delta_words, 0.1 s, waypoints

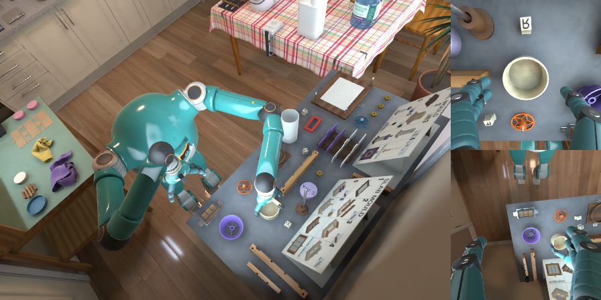R -298 835 364, 0 100 0, 73 0 68, 126, tips 0 -75 146, 12 74 147, -12 74 147. L -20 1091 360, 0 100 0, -73 0 -68, 114, tips 0 66 145, 12 -65 147, -12 -65 147. Base. Camera 1173, -16 85 50, 98 18 0

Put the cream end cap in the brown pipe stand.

R right 1 L right 2 down 10 near 2 tipaway 0 close 5t500495500i500502500m500502500 B500500500
